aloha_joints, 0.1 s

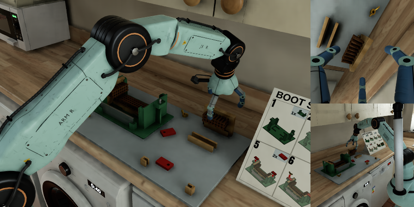R joints 15 39 63 15 56 -22, 669 -126 134, 31 11 -94, 95 1 31, 118, tips 0 -67 147, 58 34 147, -57 33 146. Torso joints 280. Base. Camera -124 -482 658, 65 54 -53, 64 -77 2
[0.254, 0.674, 1.100, 0.261, 0.973, -0.392, 0.83, 0.000, -0.067, 0.147, 0.058, 0.034, 0.147, -0.057, 0.033, 0.146, 0.280, 0.000, 0.000, 0.000]

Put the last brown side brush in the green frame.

[0.253, 0.678, 1.146, 0.272, 0.912, -0.401, 0.67, 0.000, -0.056, 0.147, 0.050, 0.029, 0.147, -0.046, 0.026, 0.146, 0.280, 0.000, 0.000, 0.000]
